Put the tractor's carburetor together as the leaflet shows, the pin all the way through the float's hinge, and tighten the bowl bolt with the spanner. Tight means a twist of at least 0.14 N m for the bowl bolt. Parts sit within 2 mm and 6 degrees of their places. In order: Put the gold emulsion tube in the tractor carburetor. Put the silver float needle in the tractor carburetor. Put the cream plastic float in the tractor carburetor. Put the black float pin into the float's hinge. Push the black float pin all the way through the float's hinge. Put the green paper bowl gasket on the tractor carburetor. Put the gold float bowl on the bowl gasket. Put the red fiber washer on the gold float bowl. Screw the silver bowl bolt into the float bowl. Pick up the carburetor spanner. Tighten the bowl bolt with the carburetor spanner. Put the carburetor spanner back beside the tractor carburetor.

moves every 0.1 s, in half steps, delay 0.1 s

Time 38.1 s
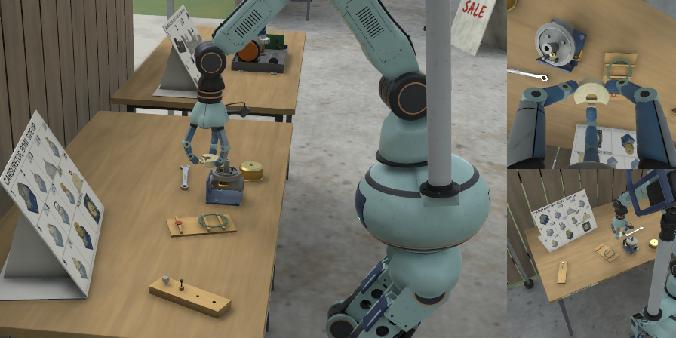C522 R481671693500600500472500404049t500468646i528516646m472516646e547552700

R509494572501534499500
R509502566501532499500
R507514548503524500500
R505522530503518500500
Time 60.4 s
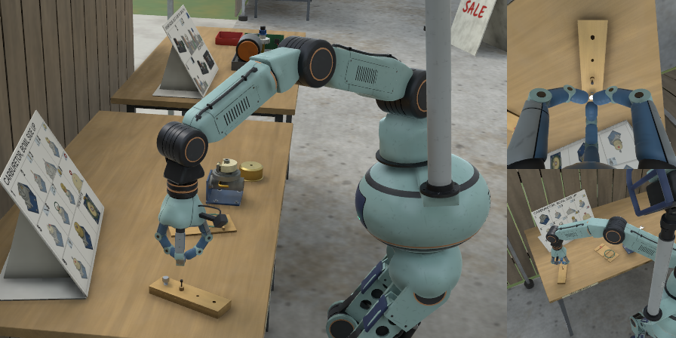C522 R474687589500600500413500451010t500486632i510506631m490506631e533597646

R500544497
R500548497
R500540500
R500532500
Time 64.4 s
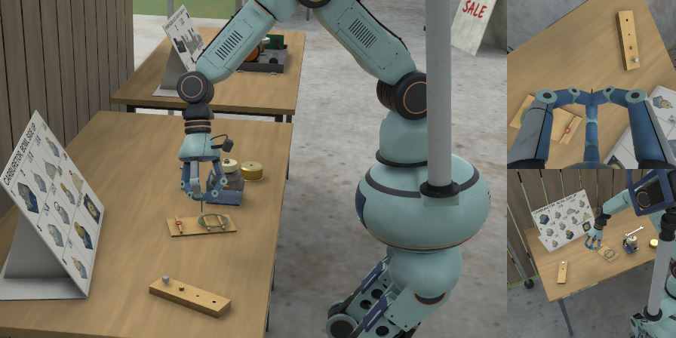C522 R480676641509587452404494471000t500492632i507503632m493504632e536562689

R516484603469512490500
R516486603469512490500
R518486601469512490500
R516486603469512490500
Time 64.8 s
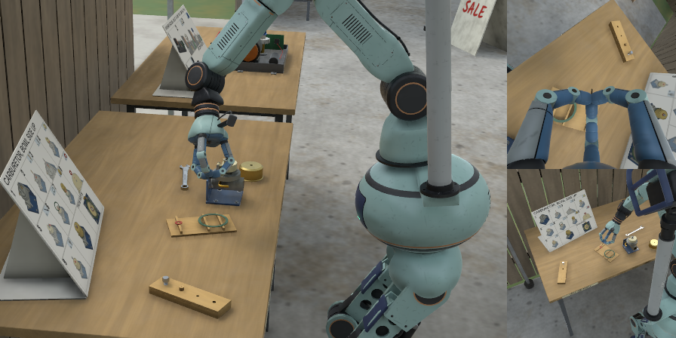C522 R484672663509573432402495482000t500492632i507503632m493504632e536561705

R518488604467512488500t500505496i493498495
R519490603467512488500
R519490603469512490500
R518490604467512491500
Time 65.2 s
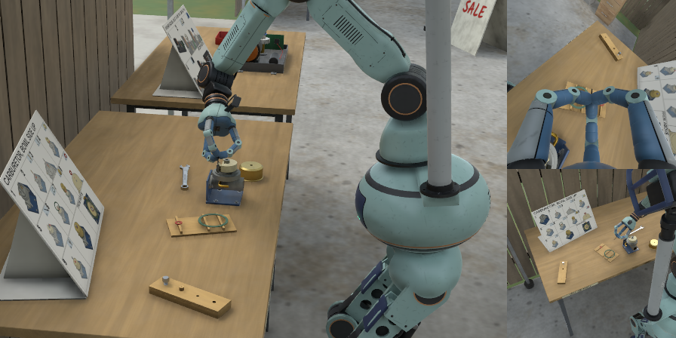C522 R487668686506553415400500493000t500492632i507503632m493504632e534566722

R518496601467512491500
R518502604469512490500
R518508604469512490500
R518520601466512490500
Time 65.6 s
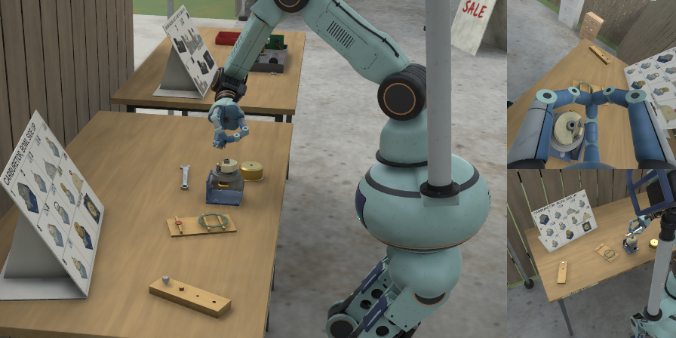C522 R490666709500531405400506502000t500492632i507504632m493504632e533576739

R514540587466512490500
R509566563470512491500
R504574534477510492500
R500566506486506495500
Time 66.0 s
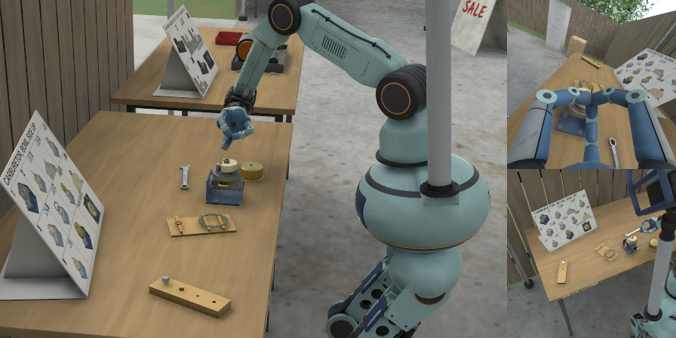C522 R493674728492507401401514509000t500492632i507504632m493504632e531596756

R497542492493502499500
R498518493
hold
Ri493498496m506495495
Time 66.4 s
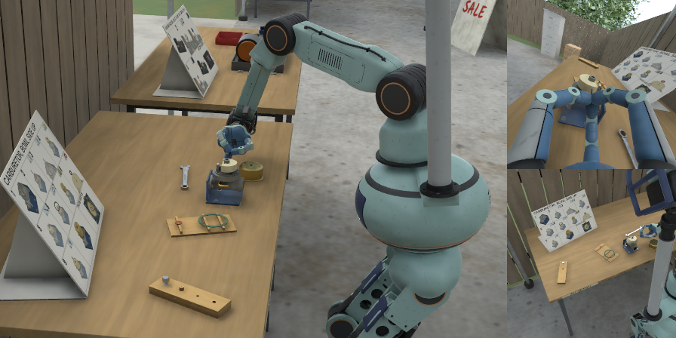C522 R493683728490500401402517510000t500492632i507504632m493504632e529608759

hold
hold
R490504496
R479508494
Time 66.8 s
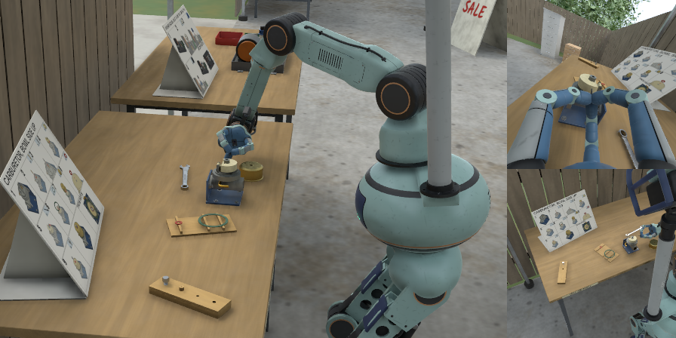C522 R493683728490500401402517510000t500492632i507504632m493504632e529607759

R474508490
R476506488
R484504485
R492504482
